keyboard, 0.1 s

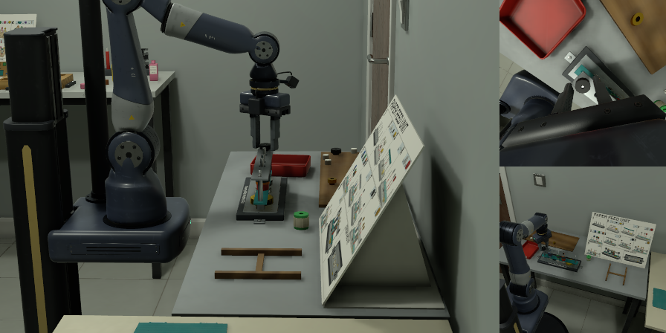R 27 466 1888, 0 100 -1, 83 0 -56, 39. Base. Camera 570, -1 27 96, 100 2 0

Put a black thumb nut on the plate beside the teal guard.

> d2 r8 w2 q1
